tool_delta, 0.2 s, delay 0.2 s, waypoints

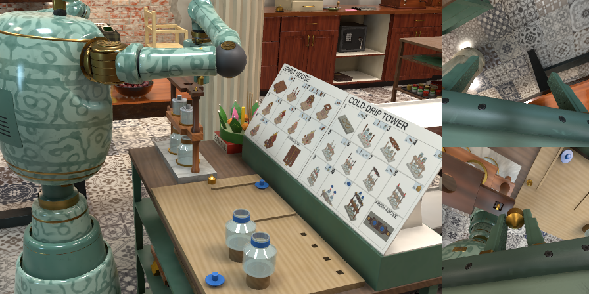R -52 397 1577, 0 100 0, 86 0 -51, 26. L -543 456 1995, 0 100 0, -95 0 30, 110. Base. Camera 1520, 1 37 93, 100 -2 0

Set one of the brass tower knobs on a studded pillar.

R552433491501500465489 L500500500500500500500 B500501500
